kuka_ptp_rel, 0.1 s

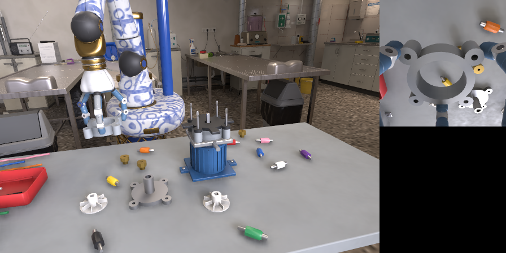R joints 37 10 22 125 -5 47 -72, 392 -102 931, 0 1 -100, 52 86 1, 103, tips 0 -61 147, 50 28 147, -53 29 147. Torso joints 494. Base. Camera 1085 -8 1160, -91 21 -36, 23 97 -3

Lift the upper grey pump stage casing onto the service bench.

PTP_REL {A1 4.64, A2 2.06, A3 1.56, A4 0.56, A5 -1.85, A6 -2.27, A7 -1.69}
GRIP(88.3)
